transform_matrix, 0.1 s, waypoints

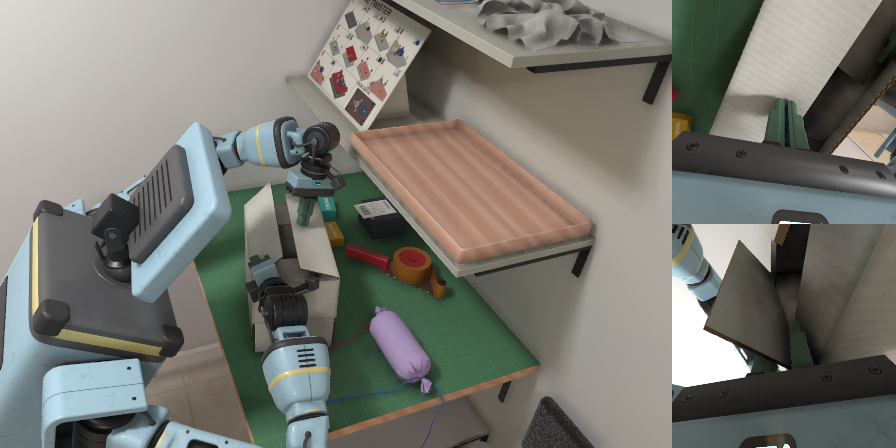R 423 47 1052, 2 98 -21, 26 -20 -94, 15. L 567 144 1077, -22 -12 -97, -97 -8 23, 2. Base. Camera 149 -892 1861, 36 73 -58, 92 -39 7
right matrix: 0.964 0.264 0.019 0.423 0.037 -0.205 0.978 0.047 0.262 -0.943 -0.207 1.052; gripper: 0.015
left matrix: 0.104 -0.970 -0.222 0.567 -0.990 -0.079 -0.120 0.144 0.099 0.232 -0.968 1.077; gripper: 0.002
base: 0.000 0.000 0.000

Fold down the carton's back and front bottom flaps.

right matrix: 0.965 0.258 0.034 0.427 0.022 -0.209 0.978 0.045 0.260 -0.943 -0.207 1.050; gripper: 0.013
left matrix: 0.104 -0.968 -0.228 0.567 -0.990 -0.078 -0.119 0.146 0.097 0.238 -0.966 1.076; gripper: 0.006
